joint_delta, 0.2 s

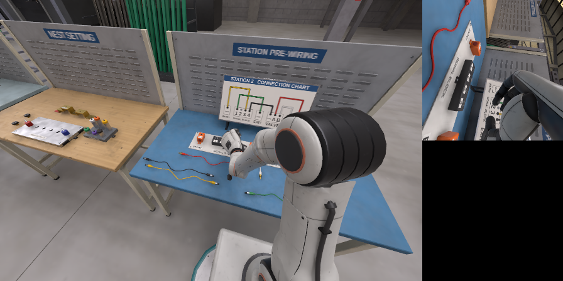R joints -26 19 136 31 -58 -55, 646 189 144, 80 -36 -48, 48 86 16, 15, tips 24 41 155, 25 93 157, 9 62 105, -14 58 93, -30 55 85. Torso joints 572. Base. Camera 19 180 779, 67 19 -72, 27 -96 0

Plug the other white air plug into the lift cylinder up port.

R595494543320442709499t500500500i499500500m500500500r500500500l500500500 B500500500
